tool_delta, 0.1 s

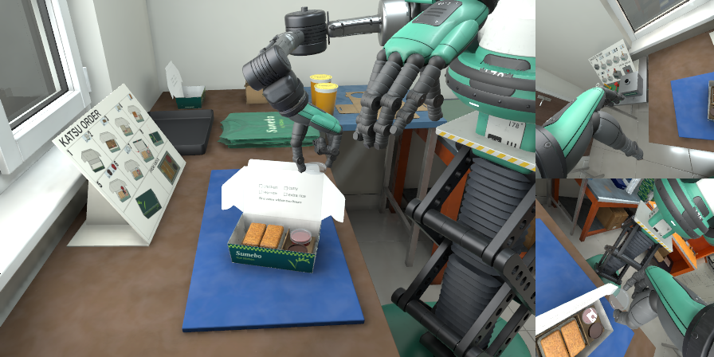R 86 354 707, -1 100 -5, 94 2 35, 27, tips 15 18 124, 15 75 125, 6 43 71, -9 41 63, -21 39 57. L 154 171 446, 0 100 0, 86 0 51, 96, tips 15 12 123, 21 -106 124, 4 -106 125, -13 -107 122, -28 -104 102. Base. Camera 568, -1 48 88, 100 3 0

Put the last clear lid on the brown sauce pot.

R478475542501499498485t500503500i500498500m500500500r500500500l500500500 L500500499
